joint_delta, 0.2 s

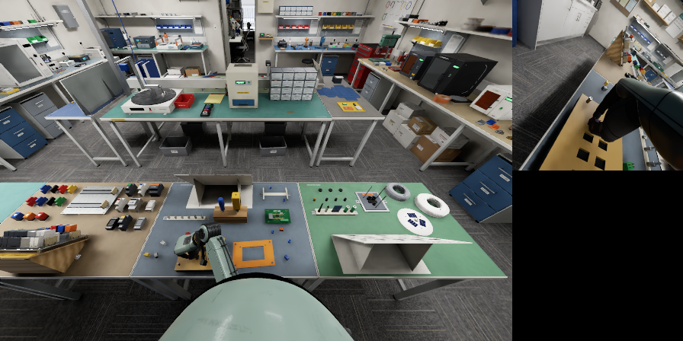R joints -28 0 100 35 -80 -60, 400 319 62, 0 6 -100, 3 100 6, 1, tips 20 42 148, 21 71 150, 8 54 76, -13 51 67. Torso joints 750. Base. Head 0 45. Camera 111 0 933, 71 0 -71, 0 -100 0

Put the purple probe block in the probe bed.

R500500498500502499499t501499500i500500500m500499500r500500500 B500500500 E500500
